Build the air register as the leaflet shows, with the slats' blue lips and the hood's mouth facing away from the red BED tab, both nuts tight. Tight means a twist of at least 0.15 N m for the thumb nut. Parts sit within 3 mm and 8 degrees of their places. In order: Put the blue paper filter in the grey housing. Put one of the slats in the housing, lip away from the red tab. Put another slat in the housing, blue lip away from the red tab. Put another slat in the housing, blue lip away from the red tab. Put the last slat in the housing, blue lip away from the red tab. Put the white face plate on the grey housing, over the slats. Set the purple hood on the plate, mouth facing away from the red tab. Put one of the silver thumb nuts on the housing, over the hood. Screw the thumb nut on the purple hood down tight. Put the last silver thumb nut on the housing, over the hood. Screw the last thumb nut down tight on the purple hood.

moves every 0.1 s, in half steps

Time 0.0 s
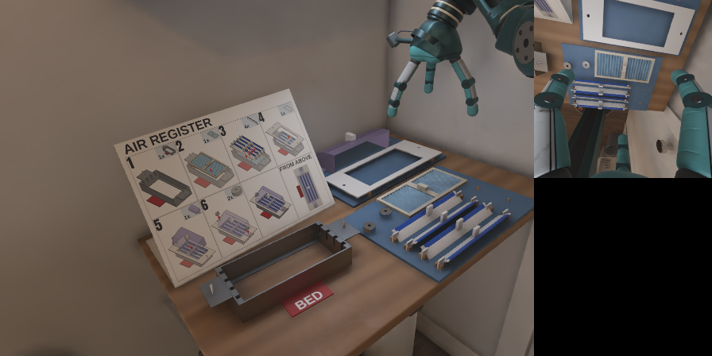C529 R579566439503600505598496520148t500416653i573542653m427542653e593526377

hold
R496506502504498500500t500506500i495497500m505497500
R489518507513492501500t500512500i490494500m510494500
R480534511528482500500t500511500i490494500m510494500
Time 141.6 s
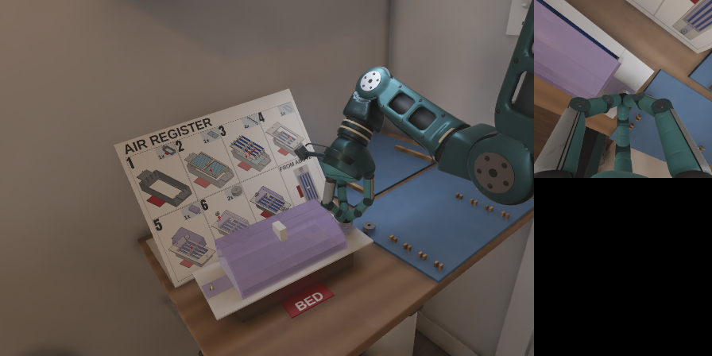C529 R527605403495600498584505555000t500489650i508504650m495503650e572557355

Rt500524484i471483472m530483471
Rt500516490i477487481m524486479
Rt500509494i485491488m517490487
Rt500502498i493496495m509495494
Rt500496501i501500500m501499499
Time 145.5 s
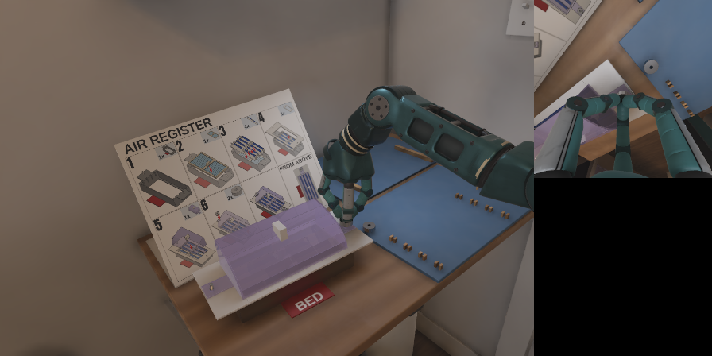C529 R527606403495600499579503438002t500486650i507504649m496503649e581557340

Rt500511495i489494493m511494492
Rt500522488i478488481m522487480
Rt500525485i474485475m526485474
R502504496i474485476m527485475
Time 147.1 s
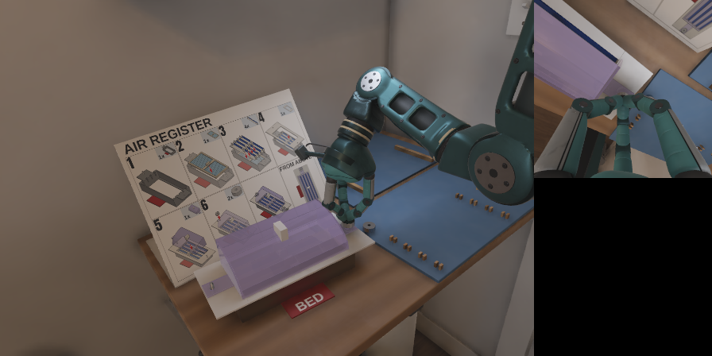C529 R528605403495600498584505555000t500491650i507504650m496503650e572557355

Rt500495501i501500500m501500500
R500500502500500500500m500500499
hold
Rt500499501m501499499
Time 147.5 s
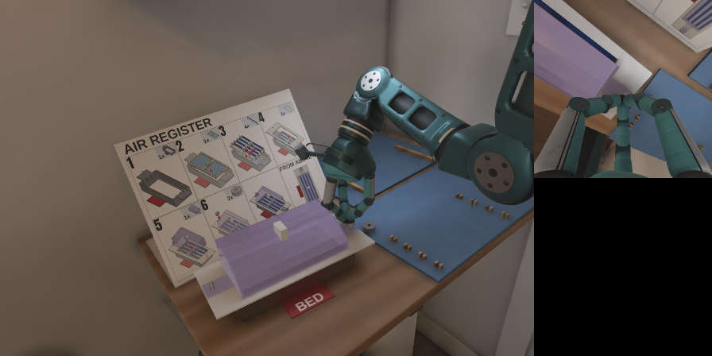C529 R528605403495600498584505555003t500488650i508505651m494503650e572557355

Rt500500501
hold
Rt500507497i491495494m510494494
Rt500517490i478488483m522487482
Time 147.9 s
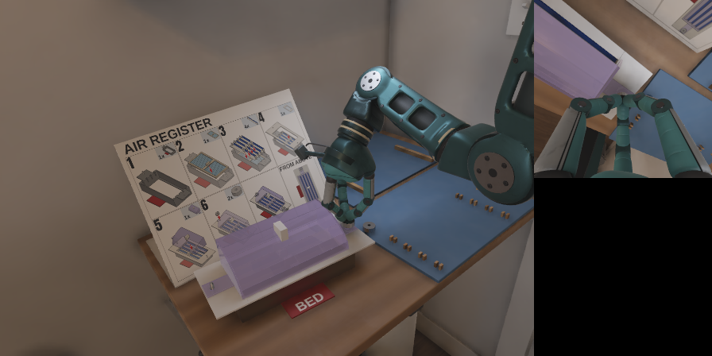C529 R528605403495600498584505555001t500489650i508505650m495503650e572557355

Rt500524484i470483472m530483471
Rt500518488i475486478m526485476
Rt500511493i483490486m519489484
Rt500504497i490495493m511493492
Rt500498501i498499499m503498498
Rt500495502i503502502m498501501
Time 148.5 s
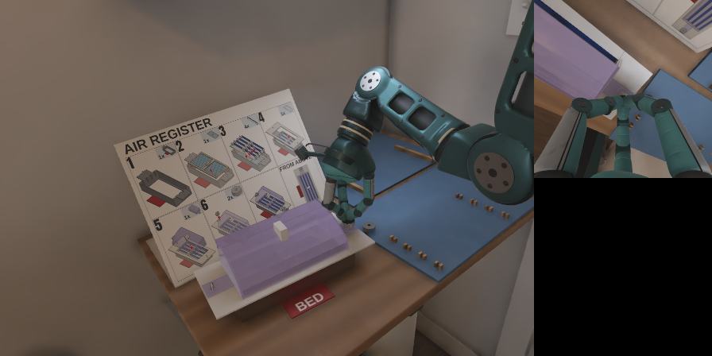C529 R528605403495600498584505555000t500491649i507504649m495503650e572557355

Ri503502501
Rt500498500i500500499m501500499
Rt500510494i486492489m515492488
R500500496t500521487i474485478m526485476
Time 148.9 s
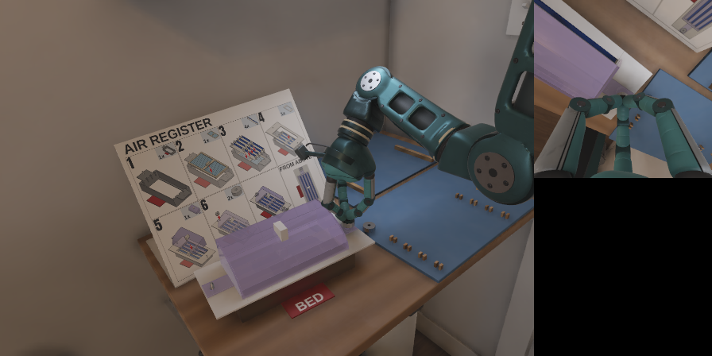C529 R528605403495600498584505555000t500491648i507504648m495503649e572557355

R502498492500504500500t500522486i472484475m528484473
R504496492t500515490i479488482m523487480
R504498496500500500500t500508495i486492490m516491488
R502504500t500502498i494496496m508495494
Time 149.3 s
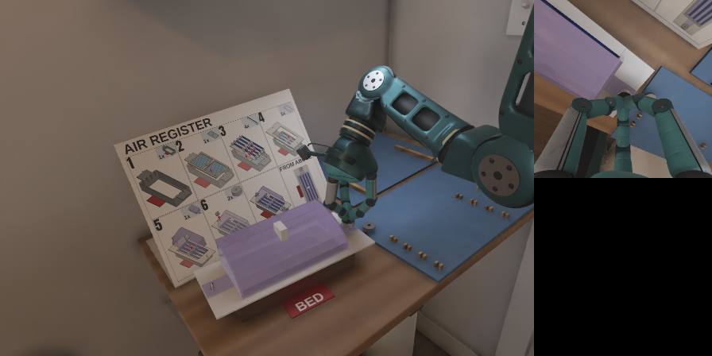C529 R528604402495600498584505554000t500492648i506504647m495503648e573557353

R500516500500498500500t500496501i501501501m501500500
R500518500498520500500t500494503i504502503m498501502
R500512500496564498500t500495502
R500512500494598496500t500505498i491495495m510494495
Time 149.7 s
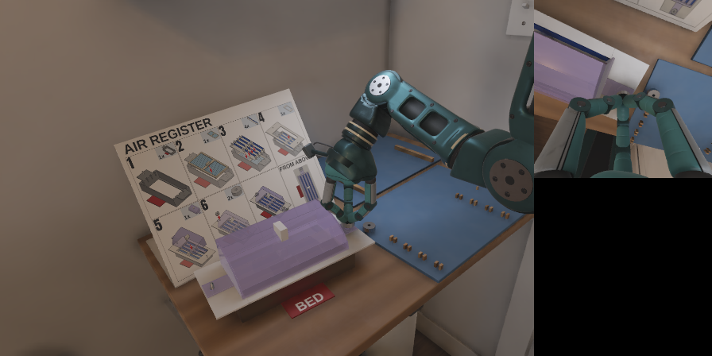C529 R528606402495600498596506526000t500490649i508505649m495503649e575557350

R500512498494612496500t500515491i478487484m522487483
R498512496494612496500t500522486i470483475m529483474
R498512498494608496500m529483474
R500510498496592498500i471483476
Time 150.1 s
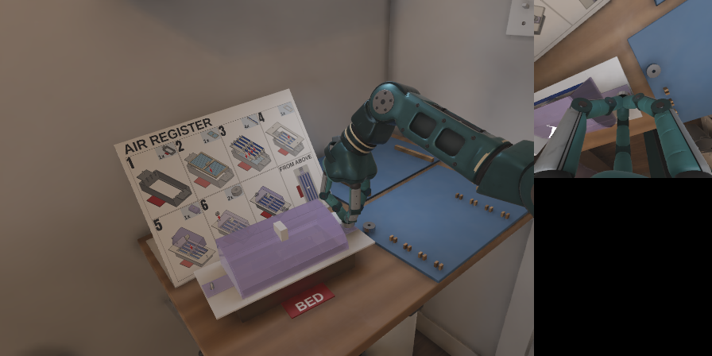C529 R528606402495600498590503456000t500493648i506503648m496502648e580557340

R500510498498552500500m530483474
Rt500520487
Ri471483475
Rm531482474
Ri470483475
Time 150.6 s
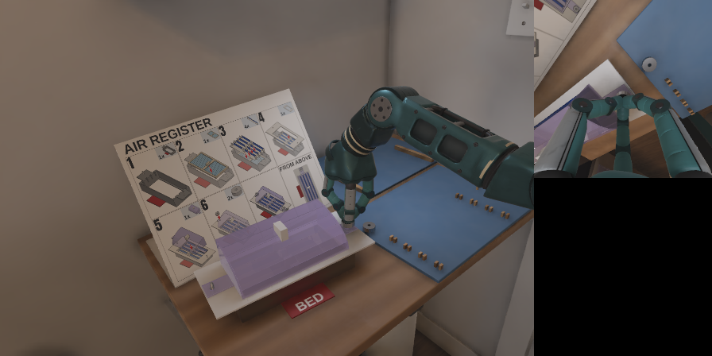C529 R528606403495600498578503437000t500493648i506503648m496502649e582557339

hold
R500512498m531482473
Rt500521486i469482474
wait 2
Rt500521486m532482472
Rt500520486i470483473m531482472
Rt500516490i475486480m526485479
Rt500509494i482490487m519489486
Rt500503498i490494494m512493493
Rt500497501i498499499m503498499
Rt500495502i501501501m500500501
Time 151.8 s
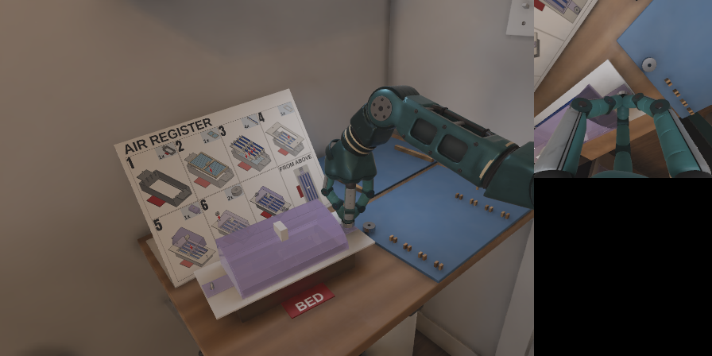C529 R528605403495600499578503437000t500490649i507504650m496502650e582557339

Rt500500499i496498498m505497498
R500506496t500512493i482490488m518490487
R500496496498498498500t500523485i471484476m529484474
R498494496500466500500t500523485i469482473m531482471
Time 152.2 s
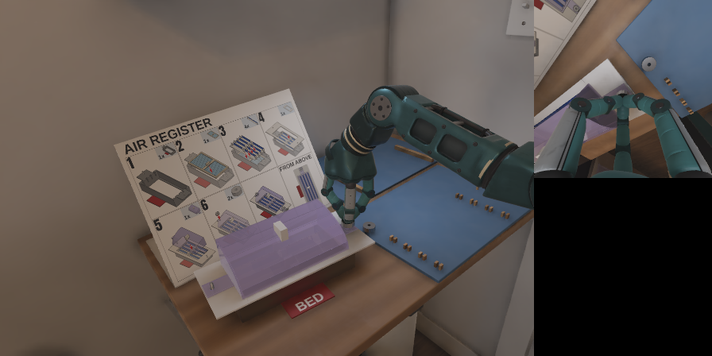C529 R528605402495600498578502437000t500492648i506504649m496502650e582557339

R498494500504426502500t500521487m531482472
R502498500504402502500t500520487
R502498502504392502500
R500500504506388504500t500517489i473485477m528484475
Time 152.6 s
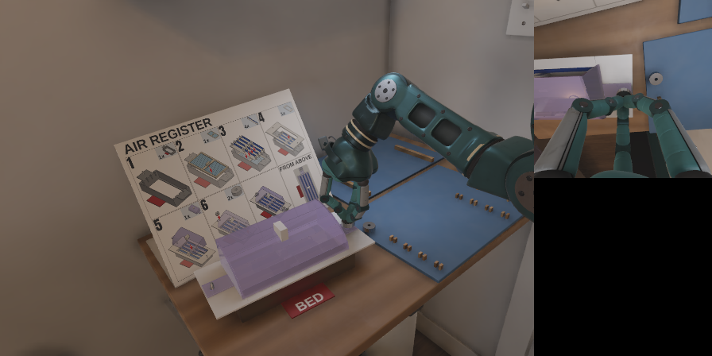C529 R528605402496600498599504488000t500493648i506503649m496502650e577557345

R498500502506390504500t500511493i480488485m522487483
R498506502504418502500t500505497i487493492m514492490
R500516500500464500500t500498500i495497497m506496496
R500518498498520498500t500494502i501500500m501500500
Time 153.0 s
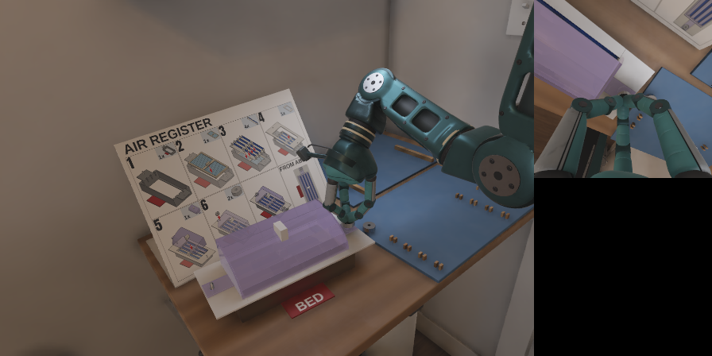C529 R528605402495600498584505554000t500491649i507504650m495503650e573557353

R500516498496574498500
R502516498494604496500i501500500m500500501
R500516498492614496500m499500500
R500516498492612496500t500504497i491495494m508495493
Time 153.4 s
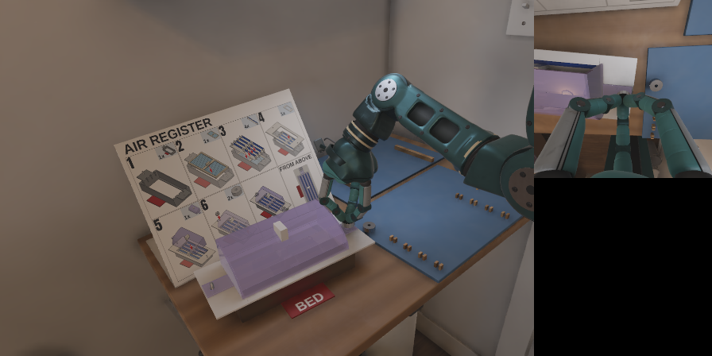C529 R528605402494600498599505491001t500488650i508505649m496502650e578557344

R500516496492608496500t500507496i489494493m510494493
R500508496496586498500t500517489i478488483m521488482
R500496496498544500500t500523485i471484475m528484474
R500490498500496500500m528484474
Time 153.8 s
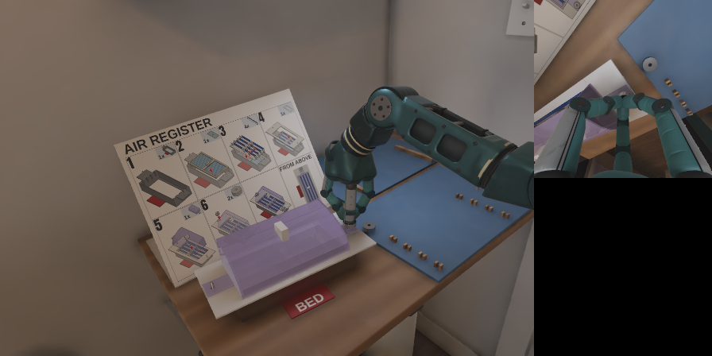C529 R528606402495600497579502438000t500492647i506504648m496502648e582557339

R500492500504446500500t500520487i472484476m529483474
R500496500506410502500i471483476
R500498502506394504500m530483474
R500500504506390502500t500520487
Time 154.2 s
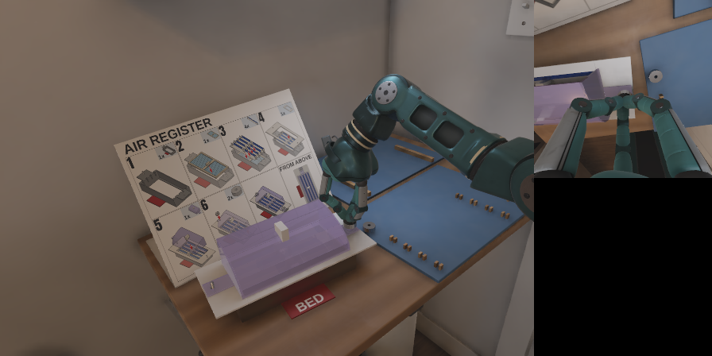C529 R528604402495600498599504491000t500493648i506503649m496502649e578557343

R498500504506390502500i470483475m531482473
R498502502504402502500i470483474
R500510500500444502500t500517490i474485479m527484477
R500510500t500511493i481489485m521488484
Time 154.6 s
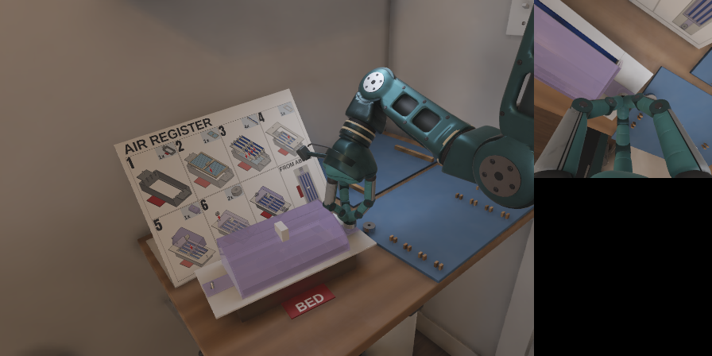C529 R528605402495600498584505554000t500492649i506503650m496502650e573557353

Rt500505497i488493492m513492491
R500500498t500498500i496498498m505497497
Rt500495501i501500500m499500500
hold
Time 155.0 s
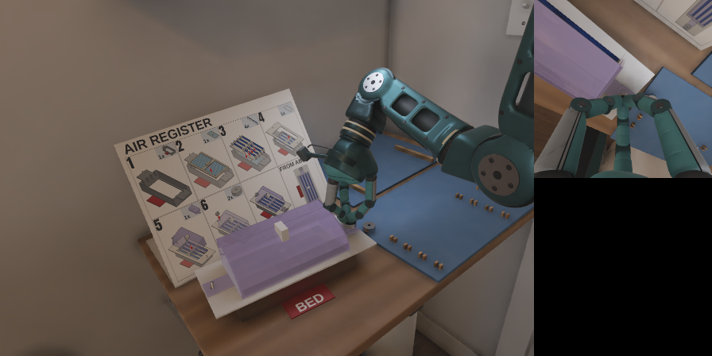C529 R528605402495600497584506554000t500490649i508504650m495503651e573557354

hold
R498502500t500497501
Rt500507496i487493491m513492490
Rt500517490i476486480m525486479
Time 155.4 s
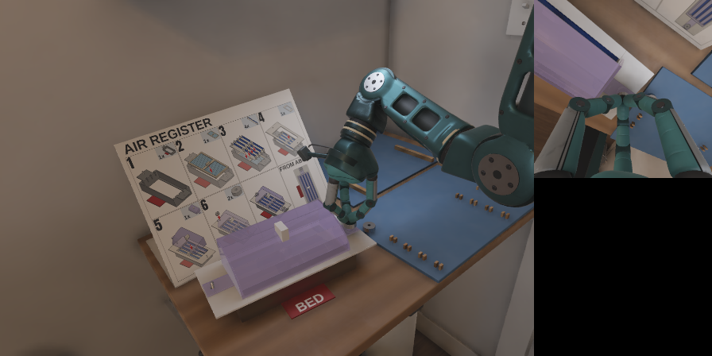C529 R528605402495600497584506554000t500489649i508504650m495503650e573557354

Rt500522485i471483472m529483471
R500500500502500500500t500519487i473484474m528484472
Ri474485475
Rt500513491i479488481m523487479
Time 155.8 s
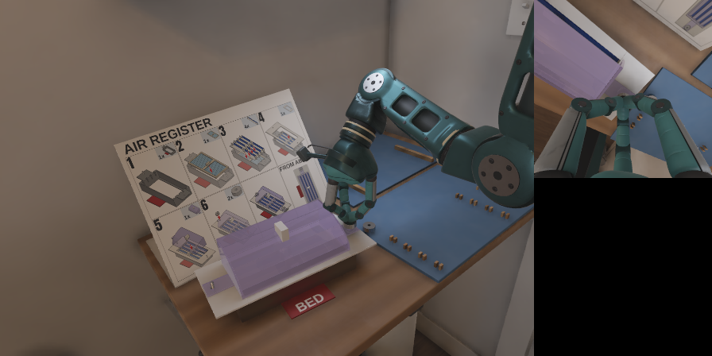C529 R528605402495600498584506554000t500493647i506503648m496502649e573557353

Rt500507495i485492488m516491486
Rt500501498i493496494m509495493
Rt500495502i501500500m502499499
Rt500492503i504502502m498501502
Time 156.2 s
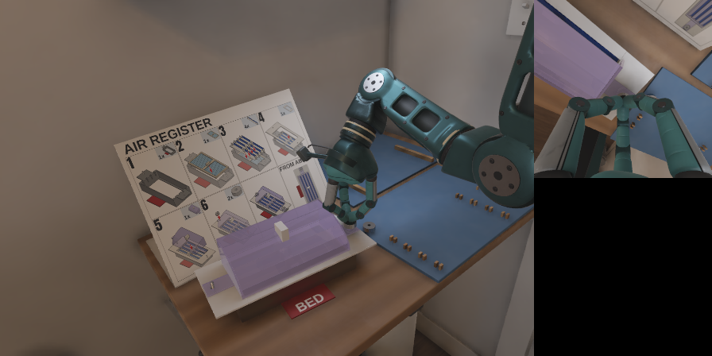C529 R528605402495600498584506554000t500491647i507504648m495503649e573557353

hold
Rt500497501i499499500m502499499
Rt500509495i484490489m516491488
Rt500520488i472484477m528484475
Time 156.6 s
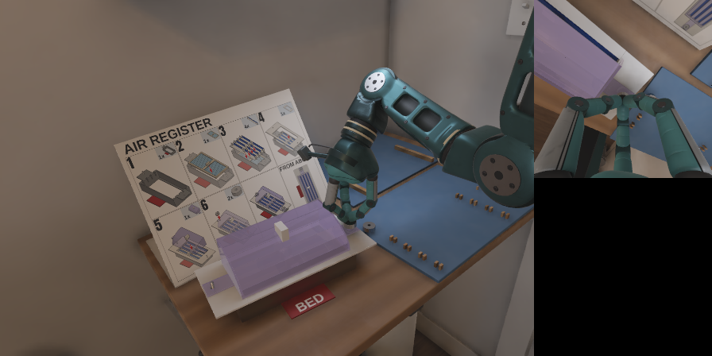C529 R528605402494600498584506554000t500489648i508505649m495503649e573557353

R498500498500502498500t500521487i471484475m528484473
R504498494500504498500t500514491i477487481m524486479
R506500494t500507496i485491489m517490487
R504510496502502500500t500501499i492495495m510494494
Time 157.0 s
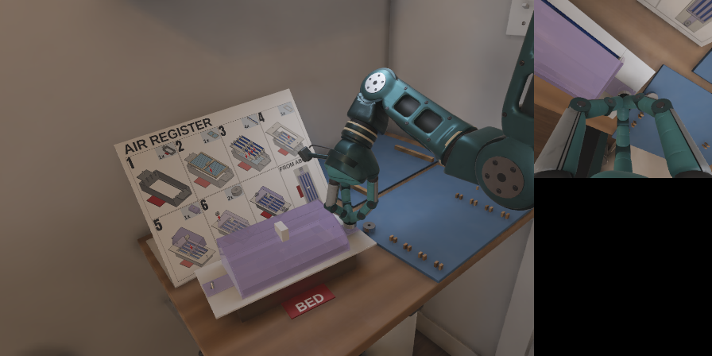C529 R529605401495600498585505553000t500492647i506504648m496503649e574557352

R500518498500518500500t500495502i500500501m502499499
R500514500496560498500t500492503i503502502m498501502
R500514500494596496500i503502502
R498514500494612496500t500495502i499500500m501500500
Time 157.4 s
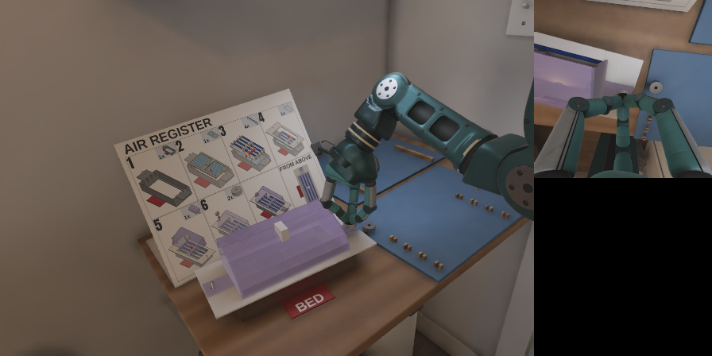C529 R529606401494600499600506506000t500490647i508505649m495503649e577557346

R498514498494612496500t500506496i487492490m513492489
R498514498494606496500t500516489i476486479m524486478
R498514496494594498500t500520486i474485475m526485474
R496510496498558500500t500512492i480489484m520489483
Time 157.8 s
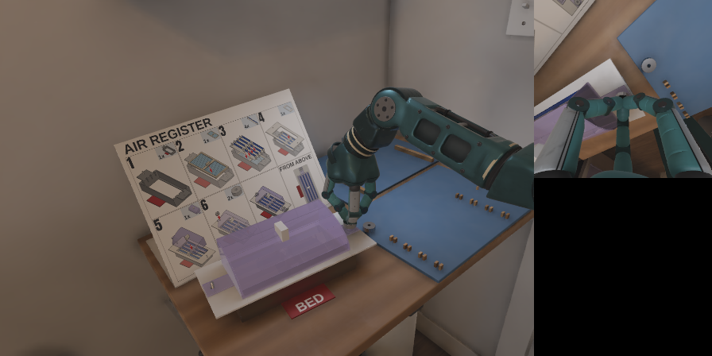C529 R529606402495600499579503439000t500492645i507504646m496502646e582557338

R496508496500522500500t500505497i487492492m513492491
Rt500498501i494496498m506496498
Rt500492504i501501503m499501503
Rt500492504i503502504m497502504
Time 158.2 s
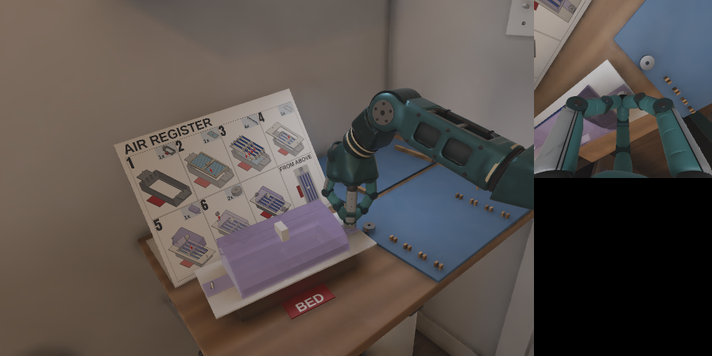C529 R529606402495600500576504435000t500489647i507504647m496502647e583557337

Rt500499501i496498500m504498500
Rt500514493i483490489m517490488
Rt500525485i472484477m528484476
Rt500522487i470483475m529483474
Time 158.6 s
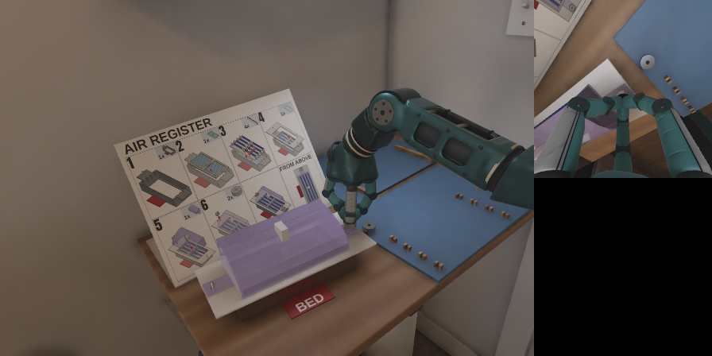C529 R529606401495600500576504435000t500492646i506504648m496502648e583557337

Ri471483476
Rt500519489i471483476
Rm530483475
Rm529483474
Rt500516489i474485478m527485477
Rt500510493i480489485m520488484
Rt500504497i488493492m513492491
Rt500498500i496497498m505497497
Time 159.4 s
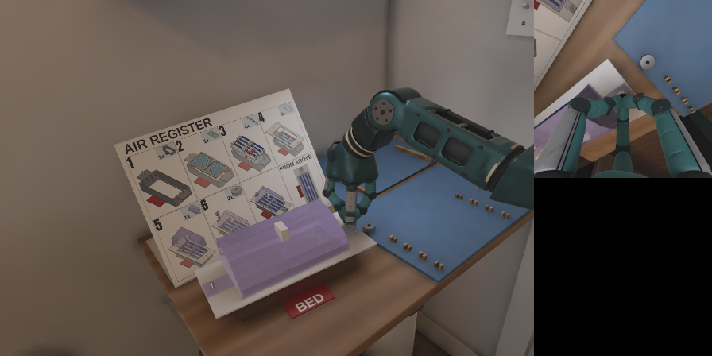C529 R529606401495600500576504435000t500491648i506504648m496502649e583557337

Rt500493503i502501502m498501502
Ri502501502
Ri502501502
R502510498t500509495i489494494m511494493
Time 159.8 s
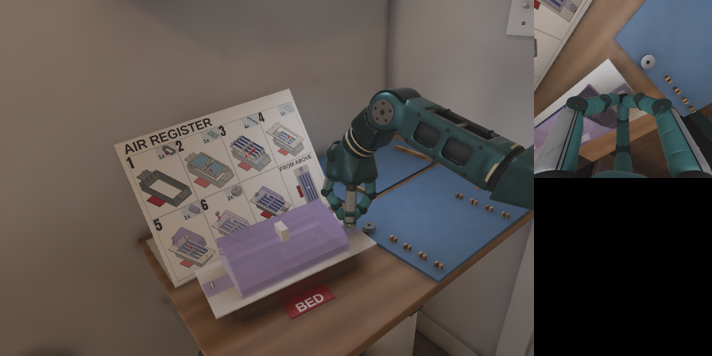C529 R528606401495600500576504435002t500485650i507504649m496502649e583557337

R502500498t500521488i477487482m523487481
R500496498498480498500t500525484i471483474m529483473
R500494500502440500500t500520488i471483475
R500496502504410502500t500519488i471483475m530483473
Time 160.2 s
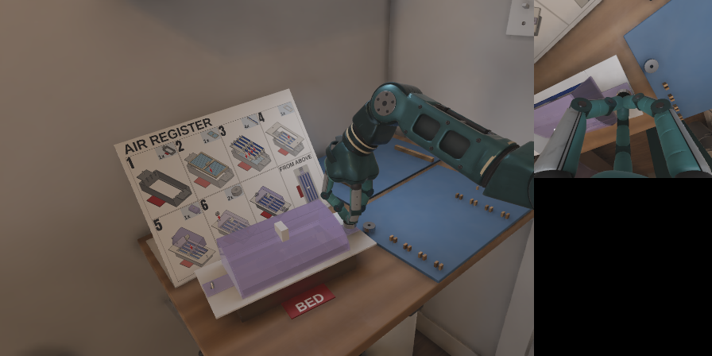C529 R529605401496600498591503460000t500493647i506503648m496502649e582557338

R500500502504396502500t500519488
R500500502506390502500i471483475m531482473
R500500502506388502500
R498502502504402502500t500520487i470483474
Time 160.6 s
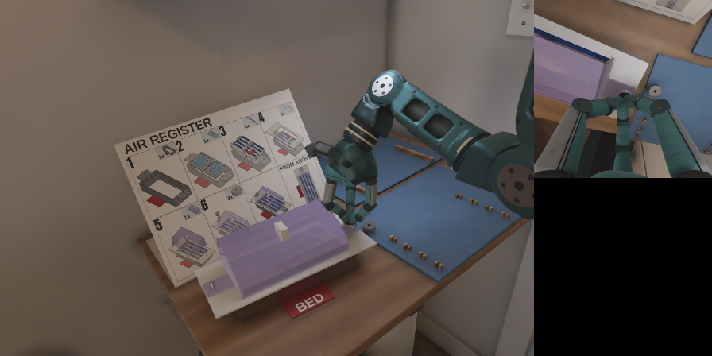C529 R529605401495600499595505530000t500493648i506503649m496502650e576557348

R498504502502446500500t500517489i473484477m529483475
R500504500500484500500t500511493i479488484m522487482
R502502500t500505497i486492491m515491490
Rt500499500i494497497m507496496
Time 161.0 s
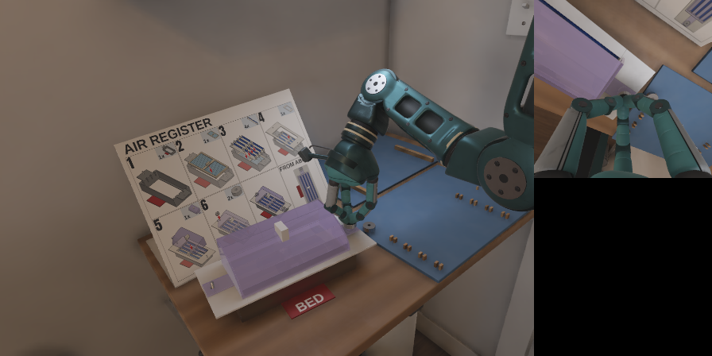C529 R528605401495600499585505552000t500491649i506504650m496502650e574557352

R500500500500500500500t500494502i501500500m501500500
Rm500500499
Rm500500499
Ri499500499
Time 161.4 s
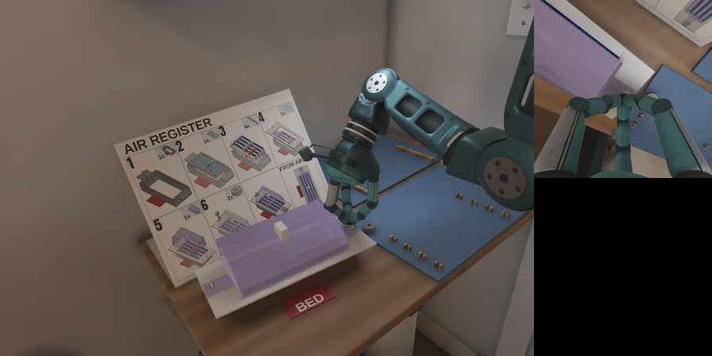C529 R529605401494600499585505552002t500488650i508505651m494503651e574557352

Rt500499501
Rt500504499i494496496m507496496
Rt500514493i481489486m519489485
Rt500523485i471483473m529483472
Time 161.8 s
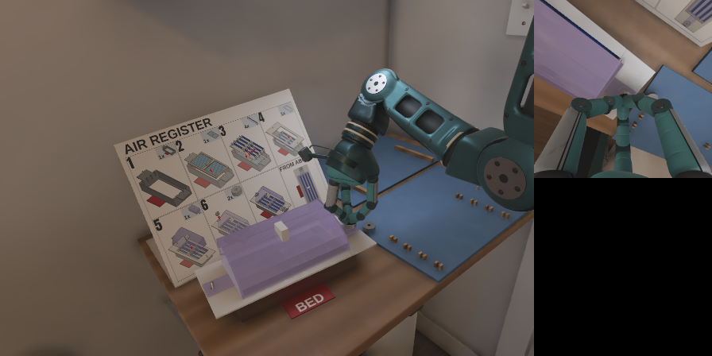C529 R528605401495600499585505552000t500492649i507504649m495503650e574557352

Rt500519488i474485477m527485475
Rt500512492i482489485m520488483
Rt500505497i489494492m513493491
Rt500498500i497498498m505497497
Rt500494502i503502502m498501501
hold
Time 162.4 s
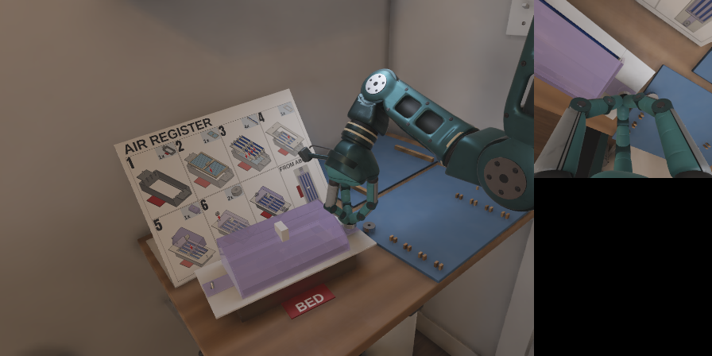C529 R529605401495600499585505552000t500490649i508505649m495503650e574557352

Ri502501501
Rt500499500i498499498m502499498
R500500500t500511494i484491488m517490487
R502498500498500498500t500521487i473484476m527484475
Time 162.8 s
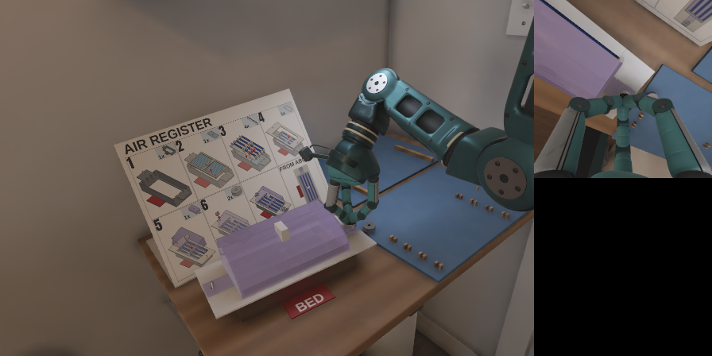C529 R529605401495600499585505552000t500491648i507504648m495503649e574557352

Rt500521487i474485476m527484475
Rt500513493i481489485m520488483
R502508500500498500500t500506496i489493492m513492490
R502518500500502500500t500499500i496498498m506497497
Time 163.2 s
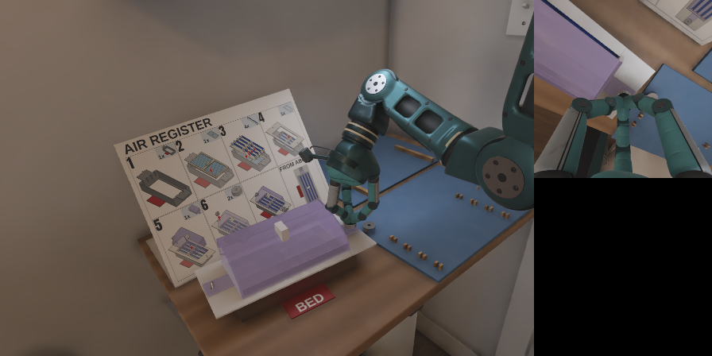C529 R529606401495600498585505553000t500492648i506504648m495503648e574557352

R500516500498538500500t500493503i504502503m498501502
R500514500496582498500t500497502i500500501m502499501
R500516500494606496500t500508496i486492491m515491491
R500516498492612496500t500519488i473485479m527485478
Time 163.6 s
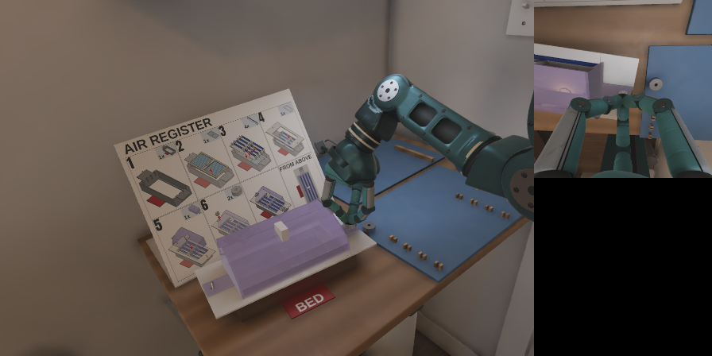C529 R529606402495600498600505495000t500491648i507504648m496502648e577557345

R500516498494608496500t500521486i470483475m530483474
R500516498494602496500
R500514498496578498500t500520487i471483476
R500514498498538500500
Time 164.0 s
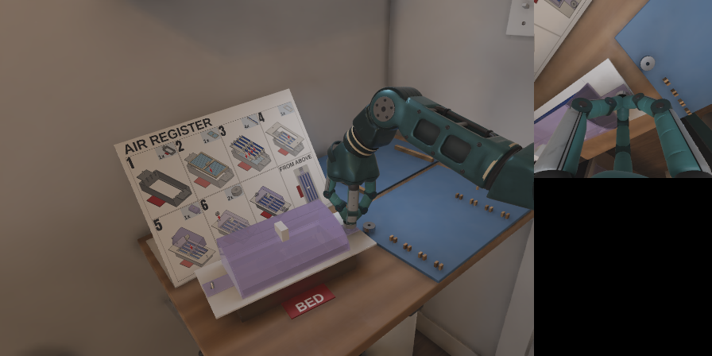C529 R529606402495600498577503437000t500493648i506503648m496502648e582557338

Rm530482474
Ri470483475
Rm531482474
Rt500520487
hold
Rt500521487i469482475
Rm532482473
hold
Rt500521486i469482474
hold
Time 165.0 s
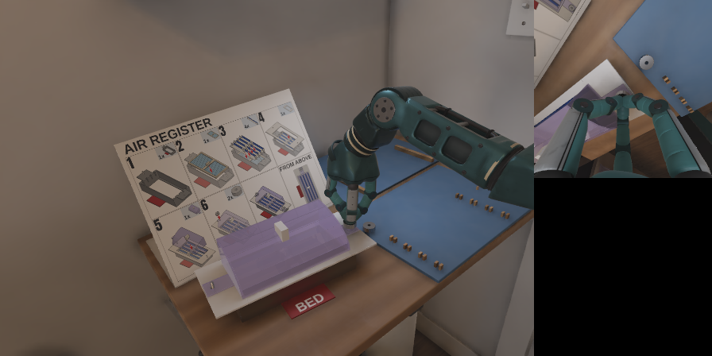C529 R529606402495600498576503436000t500493649i506503649m496502650e582557337

Rt500520485i470483473
Rm531482471
Rt500515489i476486479m526485478
Rt500509494i483490487m519489486
Rt500502498i490494494m511494493
Rt500496501i498499499m503498499
Rt500498500i496498498m505497498
R498508498t500510494i483490489m518490488
